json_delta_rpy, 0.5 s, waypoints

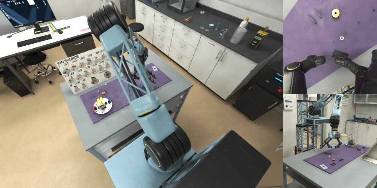R 648 -306 83, -1 1 -100, -71 -70 0, 24, tips 0 -24 158, 30 124 157, 0 23 160, -30 125 157. Base. Camera 0 159 913, 49 -36 -80, -59 -81 0

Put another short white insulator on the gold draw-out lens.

{"arm": {"position": {"x": 6.6, "y": -68.7, "z": -18.6}, "rotation": {"roll": -0.4, "pitch": -0.5, "yaw": -13.1}, "thumb": {"thumb_x": 0.0, "thumb_y": -0.3, "thumb_z": 0.0}, "index": {"index_x": 0.0, "index_y": 0.1, "index_z": -0.1}, "middle": {"middle_x": 0.0, "middle_y": 0.5, "middle_z": -0.1}, "ring": {"ring_x": 0.0, "ring_y": -0.4, "ring_z": 0.8}}}
